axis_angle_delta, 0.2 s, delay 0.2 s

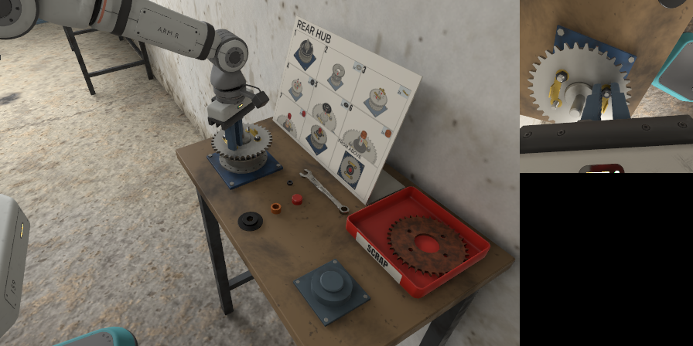R 678 99 96, -1 0 -100, -83 -56 1, 12. Base. Camera 498 -594 605, 25 72 -65, 93 -36 -4

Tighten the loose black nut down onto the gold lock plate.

position: -0.4 -0.1 0.1; rotation: -0.01 0.00 -1.00 54.6; gripper: 0.9
base: 0.0 0.0 0.0
